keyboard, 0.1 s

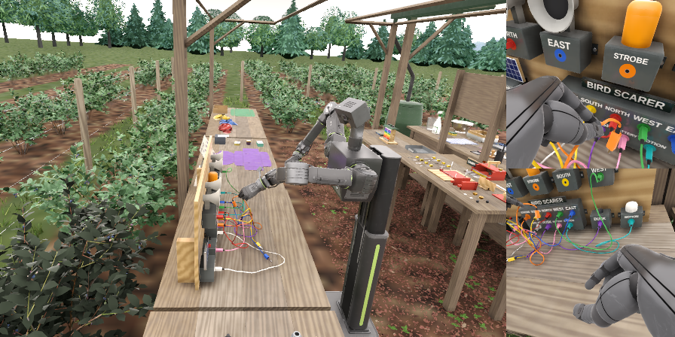R 271 718 1876, 9 66 -75, -98 17 3, 12, tips 12 22 105, 13 57 106, 5 37 62, -8 34 55, -18 33 50. L -26 726 1521, -48 74 47, 70 0 72, 0, tips 13 -35 105, 14 -43 105, 5 -38 53, -9 -36 47, -18 -35 43. Base. Camera 1739, 2 35 94, 100 -5 0

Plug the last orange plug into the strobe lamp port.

-
